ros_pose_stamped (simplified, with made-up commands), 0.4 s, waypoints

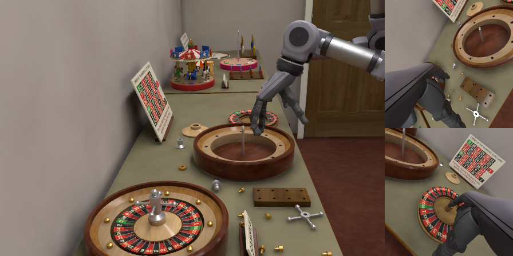R 350 -269 67, -5 3 -100, 90 43 -4, 71, tips 15 -12 123, 26 105 125, 5 44 75, -11 40 66, -27 38 60. L 240 333 230, -32 21 -93, -94 4 33, 96, tips 15 12 123, 26 -105 124, 5 -106 125, -16 -106 122, -40 -102 103. Base. Camera 138 1230 592, 33 -86 -38, -94 -34 -5
right_pose: {position: {x: 0.3500, y: -0.2688, z: 0.0669}, orientation: {x: -0.533, y: -0.845, z: 0.002, w: 0.030}}
right_gripper: {position: 0.0708}
right_thumb: {thumb_x: 0.0145, thumb_y: -0.0116, thumb_z: 0.1227}
right_index: {index_x: 0.0258, index_y: 0.1047, index_z: 0.1246}
right_middle: {middle_x: 0.0050, middle_y: 0.0437, middle_z: 0.0751}
right_ring: {ring_x: -0.0113, ring_y: 0.0402, ring_z: 0.0657}
right_little: {little_x: -0.0270, little_y: 0.0376, little_z: 0.0595}
left_pose: {position: {x: 0.2401, y: 0.3334, z: 0.2303}, orientation: {x: 0.667, y: -0.720, z: -0.187, w: 0.047}}
left_gripper: {position: 0.0960}
left_thumb: {thumb_x: 0.0150, thumb_y: 0.0120, thumb_z: 0.1231}
left_index: {index_x: 0.0259, index_y: -0.1054, index_z: 0.1244}
left_middle: {middle_x: 0.0050, middle_y: -0.1062, middle_z: 0.1253}
left_ring: {ring_x: -0.0161, ring_y: -0.1063, ring_z: 0.1217}
left_little: {little_x: -0.0397, little_y: -0.1020, little_z: 0.1032}
base: {forward: 0.0000, left: 0.0000, turn_left: 0.000}

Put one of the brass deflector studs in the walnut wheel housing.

right_pose: {position: {x: 0.3500, y: -0.2687, z: 0.0728}, orientation: {x: -0.533, y: -0.845, z: 0.000, w: 0.030}}
right_gripper: {position: 0.0655}
right_thumb: {thumb_x: 0.0155, thumb_y: -0.0062, thumb_z: 0.1241}
right_index: {index_x: 0.0258, index_y: 0.1019, index_z: 0.1253}
right_middle: {middle_x: 0.0050, middle_y: 0.0437, middle_z: 0.0749}
right_ring: {ring_x: -0.0116, ring_y: 0.0410, ring_z: 0.0650}
right_little: {little_x: -0.0274, little_y: 0.0380, little_z: 0.0591}
left_pose: {position: {x: 0.2409, y: 0.3351, z: 0.2349}, orientation: {x: 0.668, y: -0.718, z: -0.189, w: 0.052}}
left_thumb: {thumb_x: 0.0150, thumb_y: 0.0119, thumb_z: 0.1231}
base: {forward: 0.0001, left: 0.0000, turn_left: 0.000}
